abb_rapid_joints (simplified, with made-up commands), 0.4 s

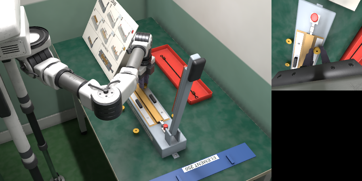R joints 61 91 -91 122 -89 88 111, 649 0 88, 0 0 -100, 77 64 0, 24. Torso joints 583. Base. Camera 359 -1028 1055, 17 71 -69, 96 -27 -3
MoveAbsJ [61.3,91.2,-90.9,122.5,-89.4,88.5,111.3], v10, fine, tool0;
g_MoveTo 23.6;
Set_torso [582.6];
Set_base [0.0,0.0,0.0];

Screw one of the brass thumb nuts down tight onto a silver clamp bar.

MoveAbsJ [61.1,91.8,-91.2,122.3,-89.1,88.0,132.7], v10, fine, tool0;
g_MoveTo 14.1;
Set_base [-0.1,-0.1,0.0];
